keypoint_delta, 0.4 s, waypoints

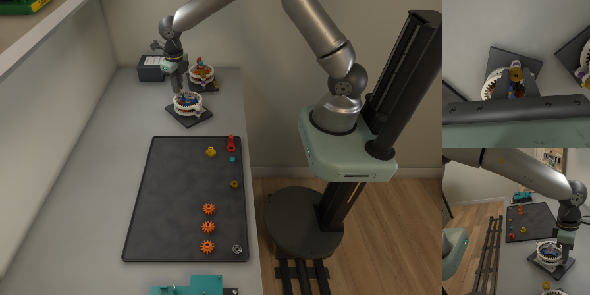R -164 578 902, 0 100 0, 47 0 88, 22. Base. Camera 662, 0 71 71, 100 -1 0

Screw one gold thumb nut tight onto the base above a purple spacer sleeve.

R500500500495500517505500482 B500500500
